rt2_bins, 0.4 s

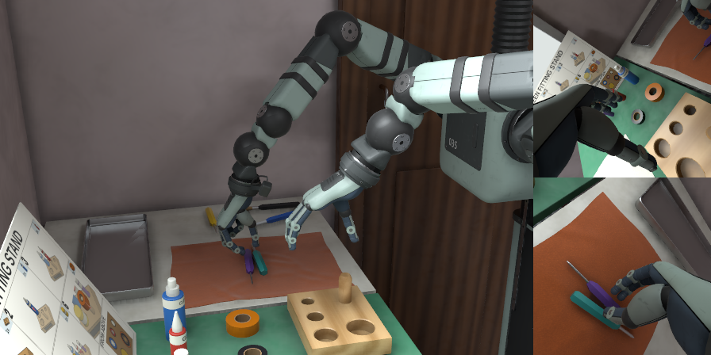R 547 -76 51, -41 5 -91, 90 -12 -41, 18, tips 12 23 105, 20 53 105, 5 54 106, -9 34 51. L 469 195 186, 0 0 -100, -99 17 0, 81, tips 13 10 103, 18 -89 104, 3 -89 105, -11 -90 102. Base. Camera 740 1089 639, -19 -92 -35, -98 21 -2

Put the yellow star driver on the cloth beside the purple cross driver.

0 140 54 139 126 90 140 116 129 120 128 128 138 128 128 137 128 128 127 131 128 128 128 128 128 128 0 128 128 128 128 128 128 128 128 128 128 128 128 128 128 128
